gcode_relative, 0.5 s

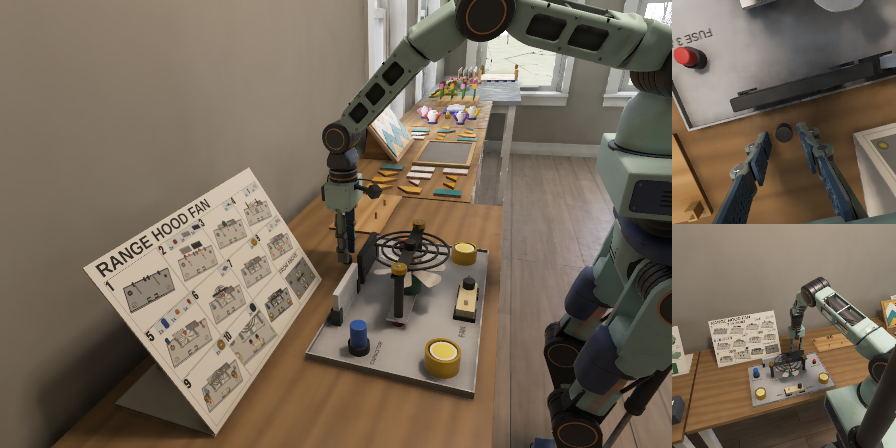R 621 108 36, 0 0 -100, -2 100 0, 40. Base. Camera 295 935 535, 35 -83 -44, -93 -37 -5

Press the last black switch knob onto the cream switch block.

G91 G1 X-0.3 Y0.6 Z-11.2
